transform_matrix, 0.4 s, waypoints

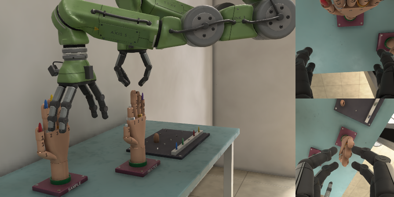R 429 200 1075, 0 1 -100, -87 -48 0, 28, tips 19 -22 146, 18 22 147, -18 22 146, -18 -22 146. L 423 449 1007, 0 -1 -100, 0 -100 1, 126, tips 18 74 147, 18 -74 147, -18 -74 147, -18 74 147. Base. Camera -144 1014 1185, 53 -83 -16, -84 -54 -3
right matrix: 0.485 -0.875 -0.001 0.429 -0.875 -0.485 0.006 0.200 -0.006 -0.002 -1.000 1.075; gripper: 0.028; thumb: 0.019 -0.022 0.146; index: 0.018 0.022 0.147; middle: -0.018 0.022 0.146; ring: -0.018 -0.022 0.146
left matrix: 1.000 0.000 -0.004 0.423 0.000 -1.000 -0.005 0.449 -0.004 0.005 -1.000 1.007; gripper: 0.126; thumb: 0.018 0.074 0.147; index: 0.018 -0.074 0.147; middle: -0.018 -0.074 0.147; ring: -0.018 0.074 0.147
base: 0.000 0.000 0.000

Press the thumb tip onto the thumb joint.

right matrix: 0.890 -0.456 -0.002 0.453 -0.455 -0.890 0.002 0.127 -0.003 0.000 -1.000 1.041; gripper: 0.027; thumb: 0.019 -0.022 0.147; index: 0.018 0.022 0.146
left matrix: 1.000 0.000 -0.004 0.424 0.000 -1.000 -0.004 0.448 -0.004 0.004 -1.000 1.007
